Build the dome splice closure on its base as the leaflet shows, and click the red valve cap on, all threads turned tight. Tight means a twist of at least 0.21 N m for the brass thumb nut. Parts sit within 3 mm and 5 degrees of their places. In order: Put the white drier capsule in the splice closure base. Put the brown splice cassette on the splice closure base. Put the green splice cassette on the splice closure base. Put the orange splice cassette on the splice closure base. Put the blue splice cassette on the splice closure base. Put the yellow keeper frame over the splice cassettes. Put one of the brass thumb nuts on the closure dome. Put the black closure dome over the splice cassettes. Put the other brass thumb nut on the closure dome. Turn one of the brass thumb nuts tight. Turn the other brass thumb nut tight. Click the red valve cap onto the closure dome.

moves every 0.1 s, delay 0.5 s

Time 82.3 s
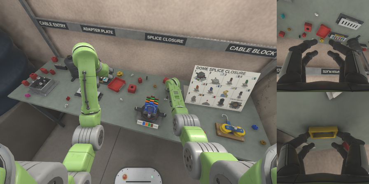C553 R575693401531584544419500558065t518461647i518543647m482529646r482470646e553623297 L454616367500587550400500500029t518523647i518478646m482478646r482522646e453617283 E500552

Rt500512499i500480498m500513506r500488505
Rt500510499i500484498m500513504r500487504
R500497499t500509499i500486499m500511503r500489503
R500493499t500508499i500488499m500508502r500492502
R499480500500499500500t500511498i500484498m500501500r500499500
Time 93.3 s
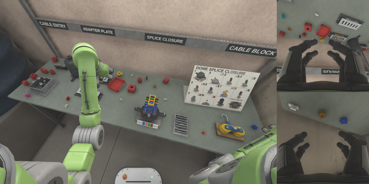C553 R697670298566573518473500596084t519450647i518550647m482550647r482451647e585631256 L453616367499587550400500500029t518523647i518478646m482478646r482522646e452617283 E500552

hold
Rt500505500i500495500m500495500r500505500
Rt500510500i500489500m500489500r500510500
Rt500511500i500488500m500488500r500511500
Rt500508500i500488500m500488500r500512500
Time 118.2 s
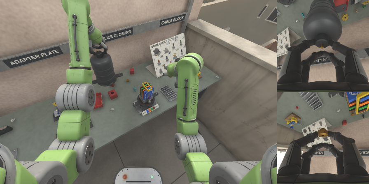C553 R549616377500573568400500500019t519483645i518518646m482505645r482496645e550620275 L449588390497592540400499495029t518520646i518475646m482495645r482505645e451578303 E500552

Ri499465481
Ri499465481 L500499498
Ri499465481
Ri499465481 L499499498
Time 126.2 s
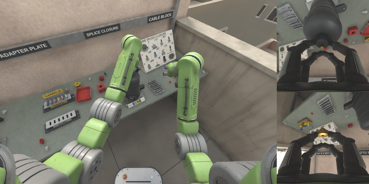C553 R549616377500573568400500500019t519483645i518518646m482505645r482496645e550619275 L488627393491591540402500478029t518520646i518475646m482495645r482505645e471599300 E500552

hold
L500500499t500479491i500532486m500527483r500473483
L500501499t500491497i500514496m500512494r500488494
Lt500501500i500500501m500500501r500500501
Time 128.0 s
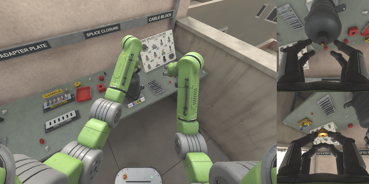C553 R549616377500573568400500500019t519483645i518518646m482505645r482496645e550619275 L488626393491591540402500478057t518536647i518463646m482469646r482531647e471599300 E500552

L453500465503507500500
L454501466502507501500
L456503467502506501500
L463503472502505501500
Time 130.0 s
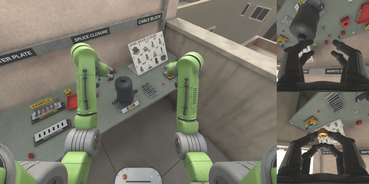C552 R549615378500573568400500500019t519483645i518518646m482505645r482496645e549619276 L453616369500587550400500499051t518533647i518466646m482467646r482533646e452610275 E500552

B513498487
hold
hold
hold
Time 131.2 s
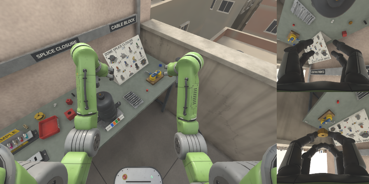C553 R549616378500573568400500500019t519483645i518518646m482505645r482496645e550619276 L453616368500587550400500499051t518533647i518466646m482467646r482533646e452610277 E500552

L482517507i500504499m500504499r500496499
L472526511501499500500t500488497i500517496m500517496r500483496
L465532512t500497500i500503500m500502500r500497500
L461535512502499500500t500491498i500512498m500511498r500489498
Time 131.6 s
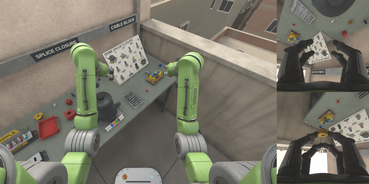C553 R549616378500573568400500500019t519483645i518518646m482505645r482496645e550619276 L453616368500587550400500499051t518533647i518466646m482467646r482533646e452610276 E500552

L461535512502498500500t500504501i500495502m500494502r500506502
L461534512503497501500t500503501
L462534513504496501500i500493502
L462535513505495501500
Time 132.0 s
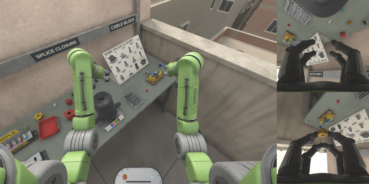C553 R549616378500573568400500500019t519483645i518518646m482505645r482496645e550619276 L444624371499587550400500499034t518526645i518475645m482476645r482524645e449613277 E500552

L462536513505495501500
L462535513506494501500
L462534513507492502500
L463535512508491502500
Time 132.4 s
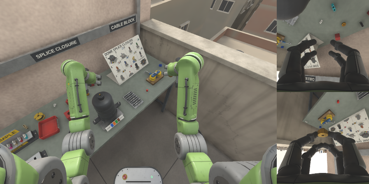C553 R549616378500573568400500500019t519483645i518518646m482505645r482496645e550619276 L428639377498585552400500496038t518527646i518474646m482473646r482527646e444619277 E500552

L464534511509491502500
L470529510508492502500
L477521507507493501500
L488511503
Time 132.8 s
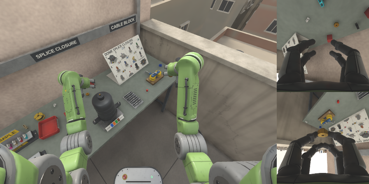C553 R549616378500573568400500500019t519483645i518518646m482505645r482496645e550619275 L411655384493582558401500488040t518528647i518472647m482472646r482528646e440625277 E500552

L497503500502498501500
hold
hold
hold
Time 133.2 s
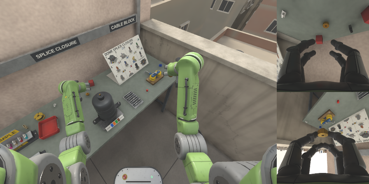C553 R549616378500573568400500500019t519483645i518518646m482505645r482496645e550619275 L397668389484575564403500476040t518528647i518472647m482472646r482528646e437629277 E500552

hold
L500499500
hold
hold
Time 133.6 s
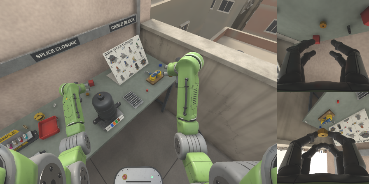C553 R549616378500573568400500500019t519483645i518518646m482505645r482496645e550619275 L395670389482573566404500474040t518528647i518472647m482472646r482528646e436630277 E500552

hold
L499509505
L497521511
L495532516
L494538518
L496534513
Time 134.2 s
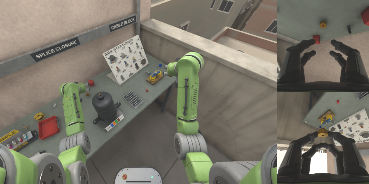C553 R549616378500573568400500500019t519483645i518518646m482505645r482496645e550619275 L395670390482573566404500474040t518528647i518472647m482472646r482528646e436630277 E500552

L499525505
L500516500
L501510498
L501504498
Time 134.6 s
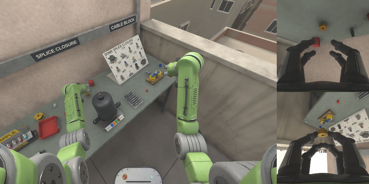C553 R549616378500573568400500500019t519483645i518518646m482505645r482496645e550619276 L393678394482573566404500474040t518528647i518472647m482472646r482528646e435629282 E500552

hold
hold
hold
L500500499t500495500i500505500m500504500r500495500
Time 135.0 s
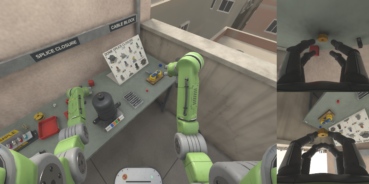C553 R549616377500573568400500500019t519483645i518518646m482505645r482496645e550619275 L392690398482573566404500474040t518528647i518472647m482472646r482528646e433628286 E500552

L501502499
Lt500495500i500505500m500504500
Lt500495500i500505500m500504500r500495500
Lt500495500i500505500m500504500r500496500
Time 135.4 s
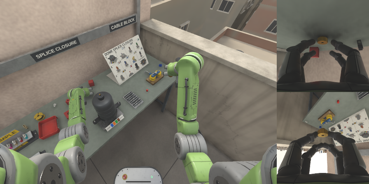C553 R549616378500573568400500500019t519483645i518518646m482505645r482496645e550619275 L392691398482573566404500474040t518528647i518472647m482472646r482528646e433628287 E500552

Lt500495500i500505500m500504500r500496500
Lt500495500i500502500m500504500r500495500
Lt500500499i500500499m500504500
Lt500501499m500504500r500496500
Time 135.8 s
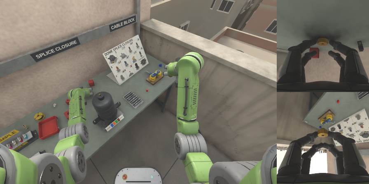C553 R549616378500573568400500500019t519483645i518518646m482505645r482496645e550619275 L393692398482573566404500474031t518523647i518476647m482475646r482524646e433628287 E500552

Lm500504500r500495500
Lm500504500
Lt500501500m500504500r500495500
Li500499500m500504500r500495500
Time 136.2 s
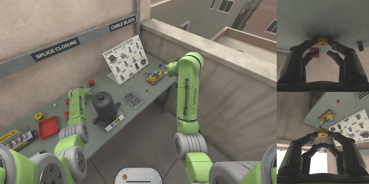C553 R549616378500573568400500500019t519483645i518518646m482505645r482496645e550619275 L392692398482573566404500474024t518519647i518479647m482480646r482519646e433628287 E500552

Lm500504500r500495500
Lm500504500r500495500
Lm500504500r500495500
Lm500504500r500495500
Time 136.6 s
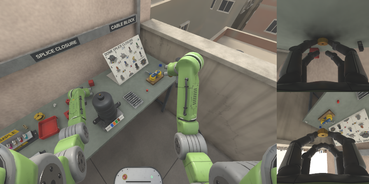C553 R549616378500573568400500500019t519483645i518518646m482505645r482496645e550619275 L393692398482573566404500474026t518520646i518478646m482484646r482514646e433628287 E500552

Lm500504500
L500496498m500505500
L501492498t500497499i500506498m500506497r500494497
Rt500523489i500464480 L501480499t500486496i500520493m500519490r500480489
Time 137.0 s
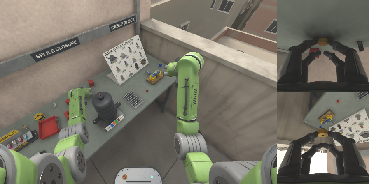C553 R549616378500573568400500500019t519483645i518518646m482505645r482496645e550619275 L393692398482573566404500474028t518521646i518478646m482489646r482509647e433628287 E500552

L503468499t500496501i500504501m500503500r500498500
L509458496500502500500t500496499i500506499m500511496r500489495
L516454493500503500500t500491496i500513494m500525487r500477487
L521452492500504500500t500500501i500498501m500503499r500499499
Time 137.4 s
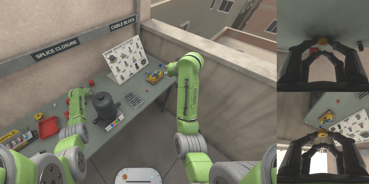C553 R549616378500573568400500500019t519483645i518518646m482505645r482496645e550619275 L392692398482573566404500474028t518521646i518477646m482492647r482506647e433628287 E500552

L523452492500504500500t500501503i500498504m500502500r500499500
L523452492500505500500t500502504i500495505
L524453492500505499500t500497501i500501502
L527454491500505499500t500495500i500505500
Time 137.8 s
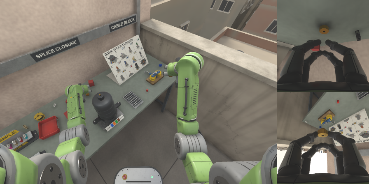C553 R549616377500573568400500500019t519483645i518518646m482505645r482496645e550619275 L394680397483573566403500475011t518514646i518487645m482493647r482505647e434628284 E500552

L530457490499504500500t500494500i500505500
L534461489499504500500t500495500i500505500
L538464487500505500500t500495498i500507497m500510496r500490496
L541467486500505500500t500486492i500521489m500524487r500477487
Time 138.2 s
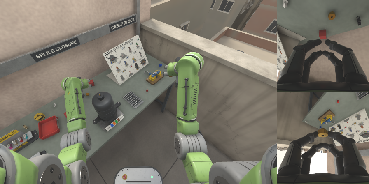C553 R549616378500573568400500500019t519483645i518518646m482505645r482496645e550619276 L403660394486573567402500480008t518512647i518488646m482493648r482507648e438627280 E500552

L542469486500505499500t500483490i500525485m500527484r500473484
L542471486500505499500t500491495i500514493m500517491r500483491
L543471486499504500500t500499499i500503498m500505497r500494497
L543470486499504500500r500495497e512493501
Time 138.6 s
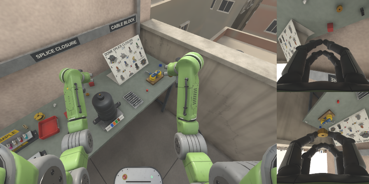C553 R549616378500573568400500500019t519483645i518518646m482505645r482496645e550619275 L415642390490573568401500486000t518506647i518492647m482493648r482507648e441624278 E500552

L542471486500505500500t500499499i500503499m500505497r500495497e511493503
L535476488500504499500
L526482491500503499500
L514490495m500505498r500495498
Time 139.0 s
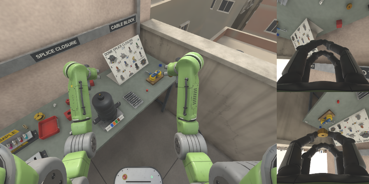C553 R549616378500573568400500500019t519483645i518518646m482505645r482496645e550619276 L432629384495573569400500493000t518505646i518494646m482495647r482505647e446622275 E500552

hold
L500499499
hold
Lm500504498
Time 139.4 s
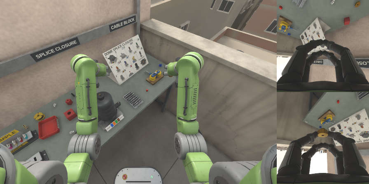C553 R549616378500573568400500500019t519483645i518518646m482505645r482496645e550619276 L449617379498573569400500498000t518506646i518493646m482494647r482506647e451619275 E500552

Lr500496498
hold
hold
hold
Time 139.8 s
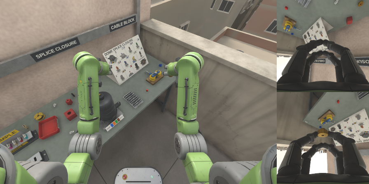C553 R549616378500573568400500500019t519483645i518518646m482505645r482496645e550619276 L453615378500573569400500499000t518507646i518494646m482494647r482506647e452618275 E500552

L490506500500499500500t500500499i500501499m500501498r500498498
L479514503500498500500t500509500i500491500m500490500r500509500
L468523506500496500500t500519501i500480501m500479501r500521501
L461528507500495500500t500521501i500478501m500477501r500524501
L457531507500495500500r500517500
L457531508500495500500m500492500
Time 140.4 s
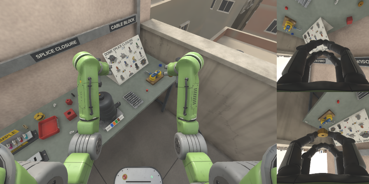C553 R549616378500573568400500500019t519483645i518518646m482505645r482496645e550619276 L453615378500573569400500500000t518507646i518494646m482494646r482506647e452618275 E500552

L457531508500495501500
L458530508501495501500m500500499
L459532507501495500500t500499500m500501500r500499500
L460534507500494500500r500499500
